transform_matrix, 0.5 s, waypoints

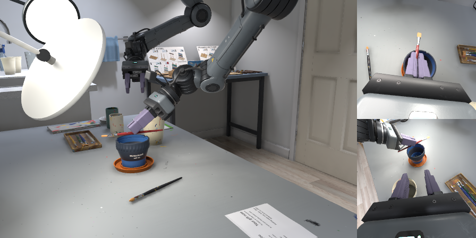R 223 -156 204, 48 64 -59, 80 -60 0, 40. L 355 30 122, 75 -25 -61, -32 -95 0, 6. Base. Camera 818 756 355, -64 -73 -24, -75 66 -2
right matrix: 0.358 0.798 0.484 0.223 0.473 -0.602 0.643 -0.156 0.805 0.000 -0.593 0.204; gripper: 0.040
left matrix: 0.580 -0.322 0.748 0.355 -0.198 -0.947 -0.255 0.030 0.790 0.000 -0.613 0.122; gripper: 0.006
base: 0.000 0.000 0.000

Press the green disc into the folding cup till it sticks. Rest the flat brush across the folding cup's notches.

right matrix: 0.346 0.798 0.494 0.222 0.451 -0.603 0.658 -0.159 0.823 -0.004 -0.569 0.205
left matrix: 0.582 -0.314 0.750 0.355 -0.193 -0.949 -0.248 0.031 0.790 0.000 -0.613 0.119; gripper: 0.000
